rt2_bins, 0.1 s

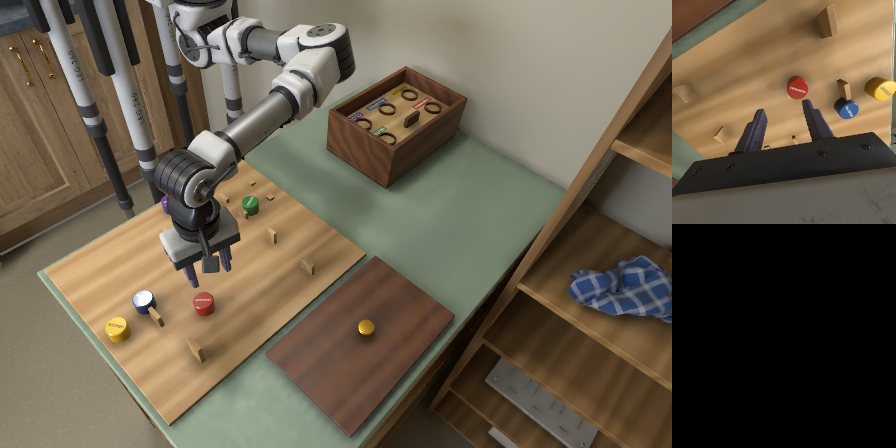R 633 -363 100, 0 1 -100, -26 -97 0, 50. Base. Camera 1053 -613 770, -37 54 -76, 78 62 7

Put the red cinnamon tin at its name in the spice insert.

0 128 123 122 128 128 128 138 128 128 128
